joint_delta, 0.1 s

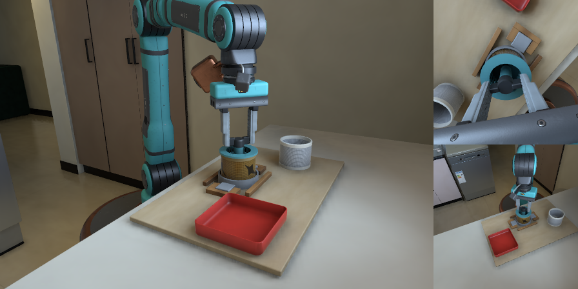R joints 37 0 100 0 80 -167, 535 -357 110, 0 0 -100, -77 -64 0, 45. Camera 775 -963 321, -41 85 -32, 90 43 -2

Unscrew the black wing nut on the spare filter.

R500501500500500500511
